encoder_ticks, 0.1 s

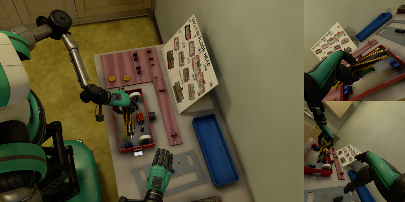R joints 6 41 1 97 111 -61 -74, 481 -224 950, 32 56 -77, 36 67 64, 96, tips 15 -12 123, 21 106 124, 4 106 125, -13 107 122, -28 104 102. L joints 64 45 -94 125 11 -77 89, 426 65 883, 17 -1 -98, -98 6 -17, 30, tips 15 -25 124, 24 -70 125, 6 -70 125, -10 -42 56, -22 -42 51. Torso joints 309. Base. Camera 295 -560 2171, 17 44 -88, 96 -27 5
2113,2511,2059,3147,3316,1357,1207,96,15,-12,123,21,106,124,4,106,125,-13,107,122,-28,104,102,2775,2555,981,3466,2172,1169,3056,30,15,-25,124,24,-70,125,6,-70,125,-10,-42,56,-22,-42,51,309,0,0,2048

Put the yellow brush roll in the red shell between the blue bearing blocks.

2113,2510,2058,3145,3316,1357,1205,96,15,-12,123,21,106,124,4,106,125,-13,107,122,-28,104,102,2748,2545,943,3441,2131,1190,3091,15,16,-39,121,23,-63,123,6,-63,123,-10,-42,56,-22,-42,51,310,0,0,2048
